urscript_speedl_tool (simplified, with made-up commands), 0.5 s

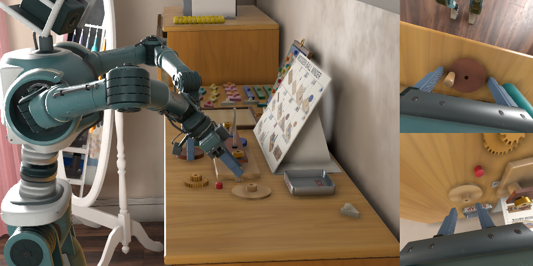R 85 561 1578, 65 76 2, -5 2 100, 44. L -38 613 1887, 0 100 1, -6 -1 100, 104. Base. Camera 1660, 0 28 96, 100 1 0

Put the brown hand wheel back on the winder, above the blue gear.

right: speedl(in_tool([0.000, 0.000, 0.000, 0.00, 0.00, 0.00]), a=5)
right: rq_move(153)
left: speedl(in_tool([0.000, 0.000, 0.003, 0.00, 0.00, 0.02]), a=5)
left: rq_move(108)
set_base([0.000, 0.000, 0.000])
